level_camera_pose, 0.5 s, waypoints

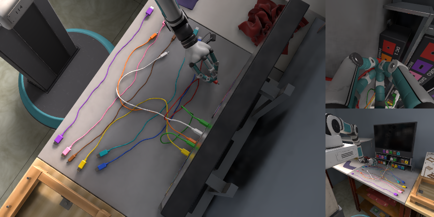R 194 1229 398, 56 43 -71, -30 -69 -66, 7, tips 0 -18 145, 1 -4 141, 7 6 144, -4 6 144, -13 0 147. Base. Camera 1274, 1 98 22, 100 -1 0
R549807349556543429470431434007t500500500i500500500m500500500r500500500l500500500 B500500500

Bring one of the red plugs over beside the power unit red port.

R550808348556544430472431434000t500510494i491507492m489489490r509487489l522502486
